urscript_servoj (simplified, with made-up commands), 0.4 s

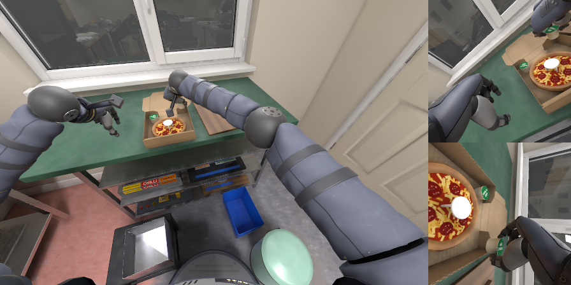R joints 90 -16 -85 35 58 -47 -19, 739 162 89, 59 -26 -77, 40 92 0, 21, tips 15 22 124, 15 71 125, 6 44 66, -10 42 59, -22 41 53. L joints 46 62 -25 123 44 -94 51, 528 352 113, 17 5 -98, -94 -28 -17, 28, tips 15 -17 124, 15 -77 125, 6 -44 74, -10 -40 66, -21 -39 60. Torso joints 581. Base. Head 0 46. Camera 130 1 444, 70 0 -72, 0 -100 0
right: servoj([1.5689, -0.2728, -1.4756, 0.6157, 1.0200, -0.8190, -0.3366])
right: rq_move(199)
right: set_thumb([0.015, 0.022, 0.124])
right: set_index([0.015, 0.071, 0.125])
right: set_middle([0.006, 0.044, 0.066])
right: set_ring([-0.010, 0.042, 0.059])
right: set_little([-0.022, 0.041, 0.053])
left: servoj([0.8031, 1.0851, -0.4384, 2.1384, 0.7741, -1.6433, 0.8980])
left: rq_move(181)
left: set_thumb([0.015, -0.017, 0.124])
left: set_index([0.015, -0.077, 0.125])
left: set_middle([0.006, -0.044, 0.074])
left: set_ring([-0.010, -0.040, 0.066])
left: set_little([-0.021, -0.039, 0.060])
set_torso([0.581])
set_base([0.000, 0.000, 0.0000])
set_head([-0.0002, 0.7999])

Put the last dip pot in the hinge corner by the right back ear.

right: servoj([1.4955, -0.3207, -1.4952, 0.5372, 0.9701, -0.7423, -0.3320])
right: rq_move(240)
right: set_thumb([0.015, 0.026, 0.123])
right: set_index([0.015, 0.066, 0.124])
right: set_middle([0.006, 0.045, 0.066])
right: set_ring([-0.010, 0.042, 0.058])
right: set_little([-0.021, 0.041, 0.053])
left: servoj([0.8008, 1.0870, -0.4362, 2.1388, 0.7761, -1.6408, 0.8983])
left: rq_move(180)
left: set_index([0.015, -0.076, 0.125])
left: set_middle([0.006, -0.043, 0.074])
left: set_ring([-0.010, -0.040, 0.065])
left: set_little([-0.022, -0.039, 0.059])
set_base([0.000, 0.000, -0.0006])
